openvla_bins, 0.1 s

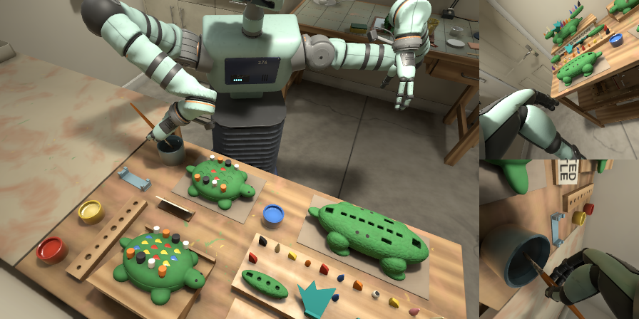R -244 -81 790, -51 -6 86, -64 69 -34, 8, tips 13 27 105, 20 47 105, 5 48 105. L 419 -177 739, -2 67 75, -7 -74 66, 81, tips 13 10 103, 18 -89 104, 3 -90 105. Base. Camera 632, 2 -67 -74

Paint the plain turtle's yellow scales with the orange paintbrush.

127 123 121 127 126 127 0 128 128 128 128 128 128 128 128 128 128 128 128 128 128 128 255 128 128 128 128 128 128 128 128 128 128 128 128
